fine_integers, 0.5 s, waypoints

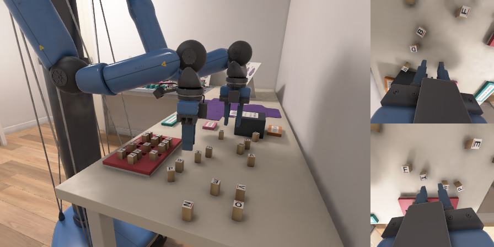R 495 -20 69, 0 -1 -100, 39 -92 0, 30. L 543 190 81, 0 -1 -100, -98 -21 0, 30. Base. Camera 743 -431 289, -51 80 -32, 84 54 2
49460,-1997,6859,30742,6188,-57,2999,54338,18953,8138,24427,-19657,44,2999,0,0,0

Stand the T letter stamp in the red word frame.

51059,695,5259,30802,6237,21,2999,55937,21645,8138,24575,-19643,-73,2999,-8,4,0
